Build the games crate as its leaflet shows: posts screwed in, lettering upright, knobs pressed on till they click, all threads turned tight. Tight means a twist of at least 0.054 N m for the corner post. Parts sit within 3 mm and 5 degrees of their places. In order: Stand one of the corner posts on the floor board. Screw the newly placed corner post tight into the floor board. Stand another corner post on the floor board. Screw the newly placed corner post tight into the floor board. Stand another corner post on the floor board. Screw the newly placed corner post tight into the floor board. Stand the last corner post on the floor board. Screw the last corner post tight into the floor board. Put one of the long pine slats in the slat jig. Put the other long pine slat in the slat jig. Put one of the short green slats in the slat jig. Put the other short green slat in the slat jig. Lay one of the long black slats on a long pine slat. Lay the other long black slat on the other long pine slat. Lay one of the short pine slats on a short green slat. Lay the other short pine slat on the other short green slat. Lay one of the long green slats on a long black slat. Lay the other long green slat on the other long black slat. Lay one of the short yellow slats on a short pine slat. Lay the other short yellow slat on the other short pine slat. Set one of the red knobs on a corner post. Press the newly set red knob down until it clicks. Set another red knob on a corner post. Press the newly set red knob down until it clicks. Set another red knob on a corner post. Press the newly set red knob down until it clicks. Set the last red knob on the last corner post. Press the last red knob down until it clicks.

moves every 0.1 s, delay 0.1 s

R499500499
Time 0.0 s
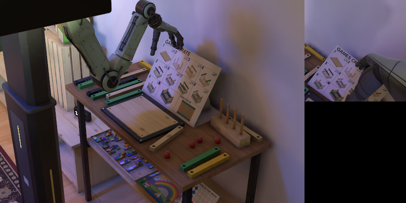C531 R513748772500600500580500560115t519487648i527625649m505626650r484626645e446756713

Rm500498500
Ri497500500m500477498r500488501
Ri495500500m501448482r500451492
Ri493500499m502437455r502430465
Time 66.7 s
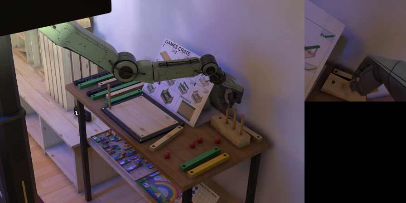C531 R583786708500600500594500535000t519540648i522566651m508552581r487549572e471726681

R500478500
R500470500m500501497r500501497
R495463501
R487457501
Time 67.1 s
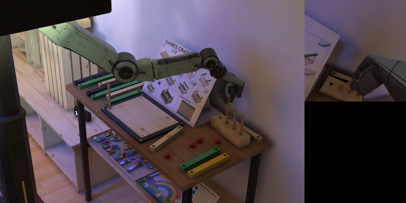C531 R583777708501600500594499535000t519540648i522566651m508552577r487550569e471727681

R477459505t503513496m500501499r500502499
R468466510
R461475515
R456483520
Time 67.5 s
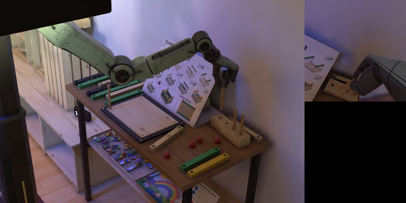C531 R574759710501600500594499535000t520541648i522566651m508554576r487552567e466732682

R452490524
R451497526
R452502527
R452505528
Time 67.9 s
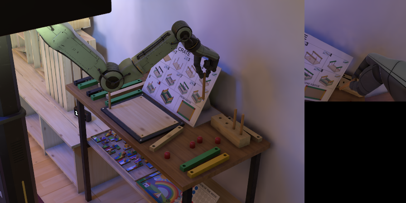C531 R554753720502600500594498535000t520541648i522566651m508554576r487552567e455742687

R453508528500499502500
R454511529500497502500
R455512530500495501500
R455514531500494501500
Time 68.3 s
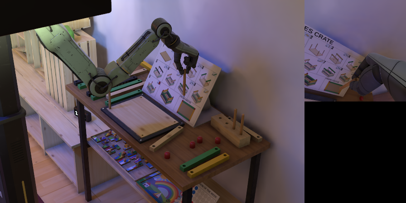C531 R533755732501600500593499537000t520541648i522566651m508554576r487552567e441749690

R456516531500494501500
R458517532500494501500
R459518533500494501500
R460520533500494501500
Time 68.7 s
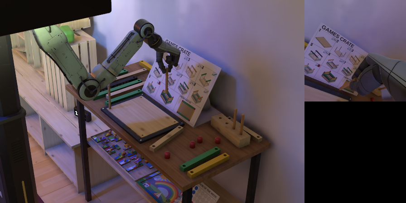C531 R514762746501600500589499545000t520541648i522566651m508554576r487552567e428755692

R462521534500494501500
R464522535500494501500
R466523536501494500500
R469524535501495500500
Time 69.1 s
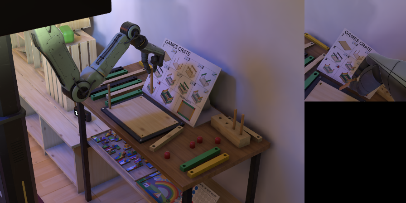C531 R497770762500600499585500553000t520541648i522566651m508554576r487552567e418758693

R474521532501496501500
R482517525501496501500
R491512516
R496506507
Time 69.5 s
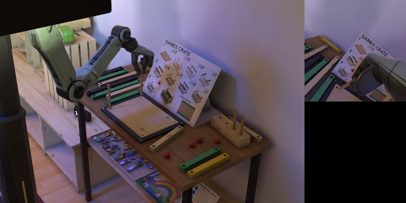C531 R485779775500600500581500558000t520541648i522566651m508554576r487552567e413759695

hold
hold
hold
R501504501499500499500
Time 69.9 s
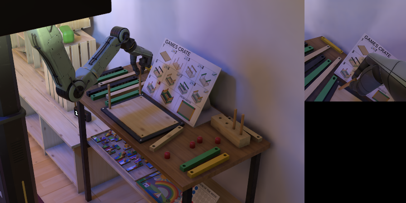C531 R484780777500600500581500559000t520541648i522566651m508554576r487552567e413759695

R502507503498500498500
R501507503499500498500
R500507501
hold
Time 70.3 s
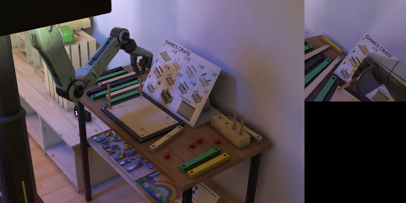C531 R485782778502600498581500559000t520541648i522566651m508554576r487552567e413759695

hold
hold
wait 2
R500502500
R500504500
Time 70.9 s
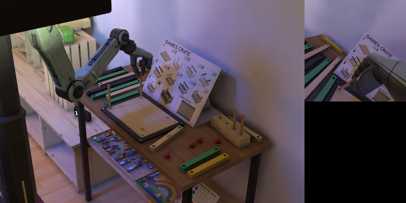C531 R485783778502600499581499559000t520541648i522566651m508554576r487552567e412759695

R500505500
R500505500
R500505501
R500505500
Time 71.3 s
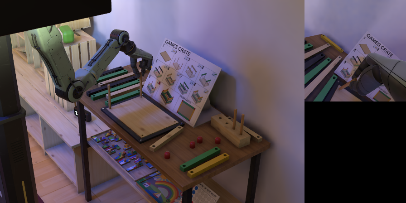C531 R485785778502600499581499559000t520541648i522566651m508554576r487552567e412759694

R500503500
hold
hold
R499502499
R498502499t504513496i502487495
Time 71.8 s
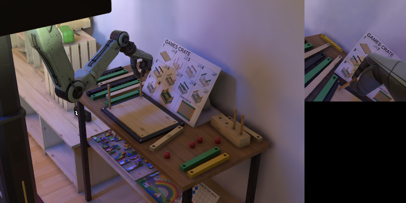C531 R485785778502600499581499559000t519541648i522566651m508554576r487552567e412759694

R498502499
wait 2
Rt501507498i501493498m500500501r500500501
Rt500499500i500501500m500500502r500499502
Rt500495500i501505500m500500503r500499503
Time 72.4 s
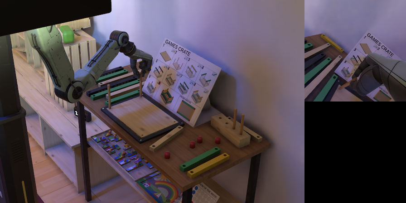C531 R485785778502600499581499559000t520542648i522568651m508554576r486552567e411759694

Rt497496500i504503500m500500503
Rt492499500i507500500m500499503r500500502
Rt489504500i510496500r500500502
Rt490506500i509494500m500500502
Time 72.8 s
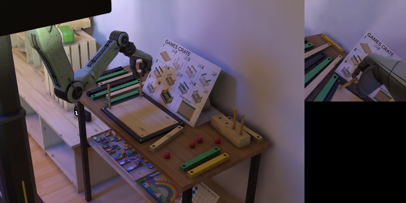C531 R484786778502600499581499559005t516538648i526571651m508554580r487551570e411759694

Rt496507500i504493499r500500502
Rt503508499i498492498m500500502
Rt507509499i495491498
Rt508505500r500499501
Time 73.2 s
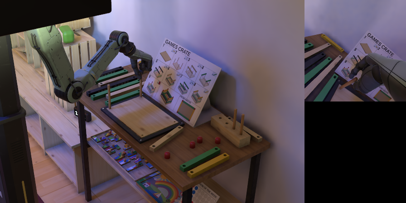C531 R484786778502600499581499559000t508546648i533563650m508554582r487551573e411759694

Ri497496499
Rt508504499i497496498
Ri496496498m500500501
R500502500499500500500t509505498
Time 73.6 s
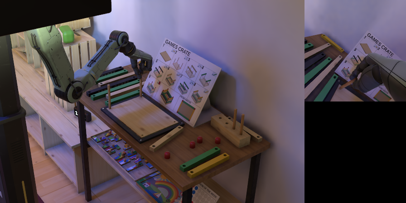C531 R484785778502600499581499559000t511546648i530562651m508553583r487550573e411759694

R500501499t510507498i496497498
Rt511508497
Ri497496498
Rt505507497
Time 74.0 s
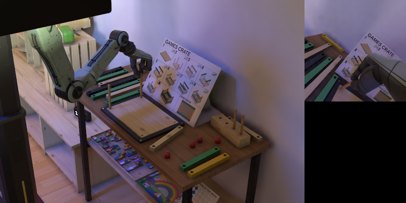C531 R484785778502600498581499559000t519544648i525562650m508553583r487550574e412759694

Rt500497500i498506501
Rt499494501i498509501r500500501
Rt499492501i498511501
Rt497494500i499509500
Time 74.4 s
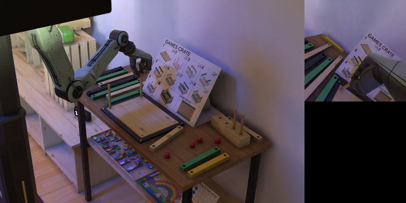C531 R484785779502600498581499559000t522543647i523563650m508553583r487550574e412759694

Rt493498500i504504499
Rt489503500i510498500
Rt488506500i511494500
Rt493507500i507493500
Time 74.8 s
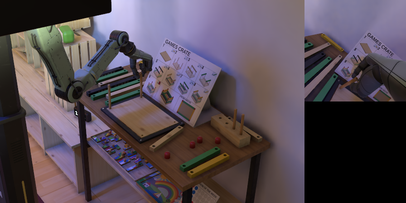C531 R484785777502600498581500559004t514538648i527571651m508553583r487550574e412759694

Rt500507500i501493499
Rt506508499i496491498
Rt508509499i495491498
Rt508505499i497496499
